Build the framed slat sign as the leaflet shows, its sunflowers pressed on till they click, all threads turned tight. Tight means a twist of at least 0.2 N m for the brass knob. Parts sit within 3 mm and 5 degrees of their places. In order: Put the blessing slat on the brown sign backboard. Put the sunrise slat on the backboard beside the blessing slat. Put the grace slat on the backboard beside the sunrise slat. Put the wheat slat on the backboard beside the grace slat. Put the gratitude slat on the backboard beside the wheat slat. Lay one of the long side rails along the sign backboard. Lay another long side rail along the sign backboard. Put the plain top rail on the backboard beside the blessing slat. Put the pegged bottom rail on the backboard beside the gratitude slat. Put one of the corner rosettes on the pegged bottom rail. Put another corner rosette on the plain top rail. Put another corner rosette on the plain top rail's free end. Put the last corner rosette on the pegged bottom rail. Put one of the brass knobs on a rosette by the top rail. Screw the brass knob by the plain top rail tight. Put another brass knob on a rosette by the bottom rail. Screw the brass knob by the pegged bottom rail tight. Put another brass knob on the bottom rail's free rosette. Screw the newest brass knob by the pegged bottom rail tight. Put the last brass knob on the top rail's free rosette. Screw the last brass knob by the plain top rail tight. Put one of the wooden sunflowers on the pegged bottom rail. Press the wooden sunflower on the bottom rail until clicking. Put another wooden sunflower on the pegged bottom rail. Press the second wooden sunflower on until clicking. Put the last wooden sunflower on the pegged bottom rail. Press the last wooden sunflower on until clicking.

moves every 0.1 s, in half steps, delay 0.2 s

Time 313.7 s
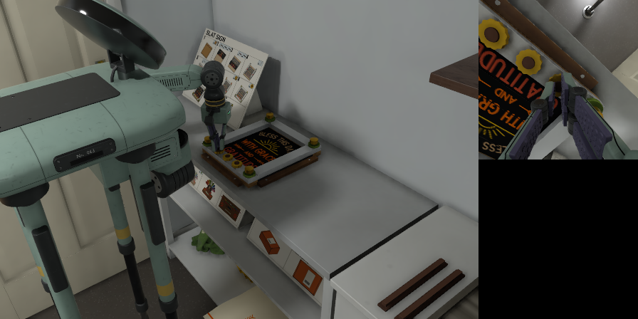C533 R474694573500600500403500526007e384645571

R500522500
hold
hold
R499502499e499494496
R499482501e499486493
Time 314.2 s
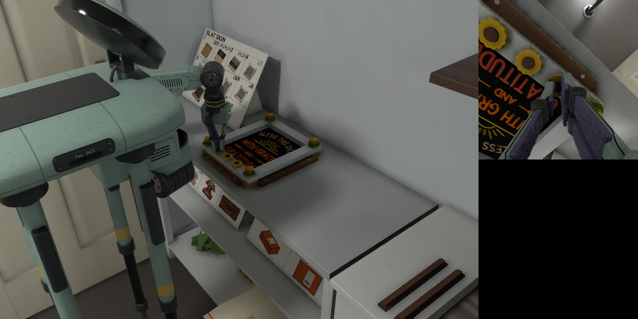C533 R474694573500600500403500526007e384645571

R499456501
R496436507500500500540
R488430525500500500540
R480432546500500500540
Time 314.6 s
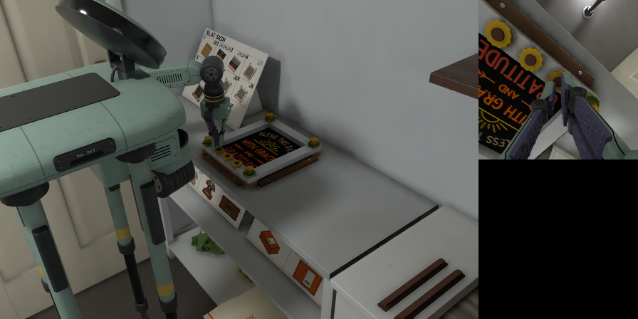C533 R473687573500600500403500526008e384642569

R471444563500500500540e492494488
R465464571500500500540
R464482575501500501540
R464490578501500501540
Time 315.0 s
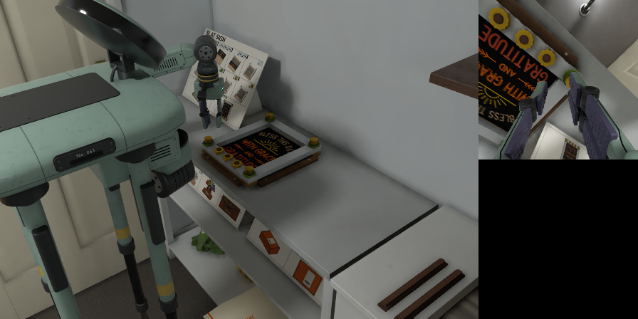C533 R468676585501600500403501526039e383641567

R464494578501500501540e493502496
R464496578501500501540e493482484
R464496578501500501540e499480487
R464496578501500501536e500496497
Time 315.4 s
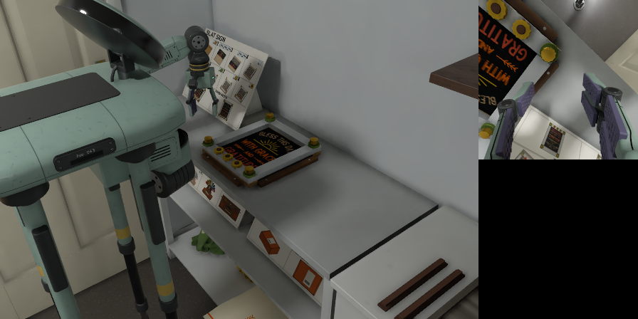C533 R460674600500600499404501526074e382642567

R468498565e503506506
R476498553503500500528e504506507
R488498531
hold
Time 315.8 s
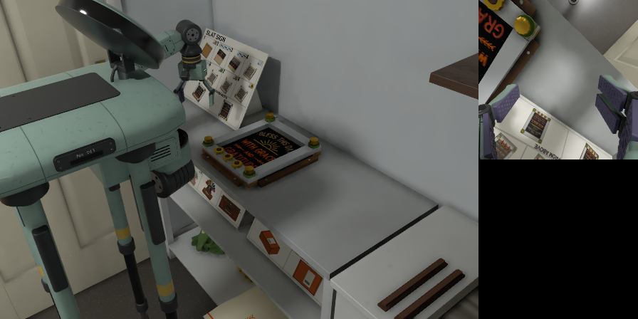C533 R453673614500600499404500526109e382642567

R499500501
R500500500500498500500
hold
R500502500
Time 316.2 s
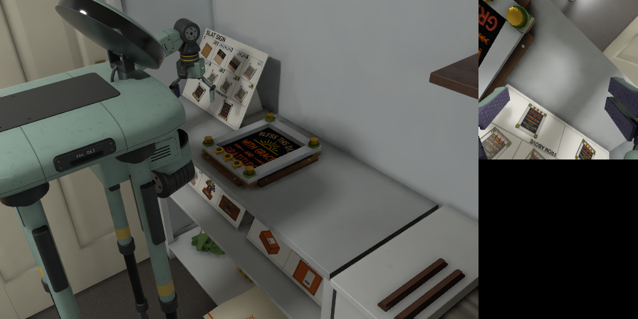C533 R453673615500600500403500526120e382642567

hold
hold
hold
hold
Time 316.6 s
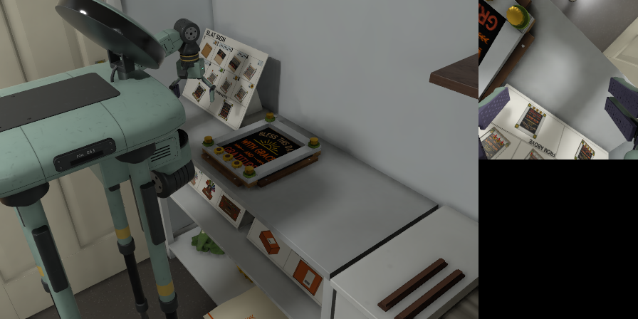C533 R453673615500600500403500526120e382642567

hold
hold
hold
hold
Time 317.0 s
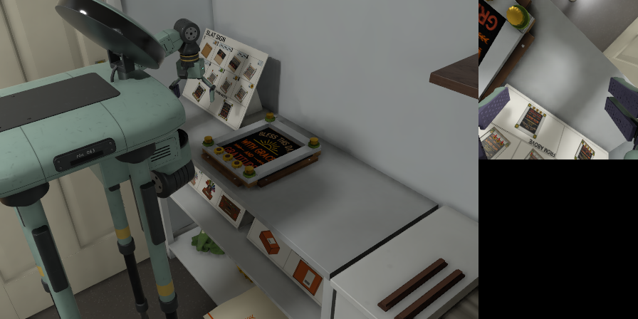C533 R453673615500600500403500526120e382642567

hold
hold
hold
hold
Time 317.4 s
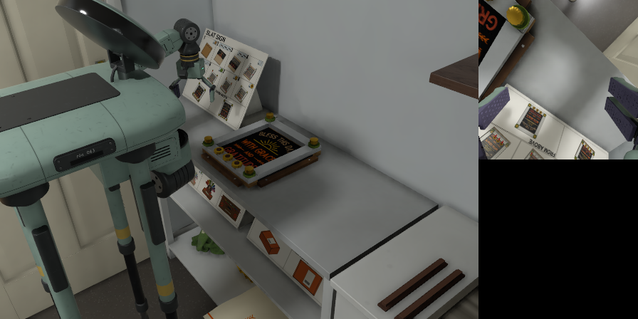C533 R453673615500600500403500526120e382642567

done
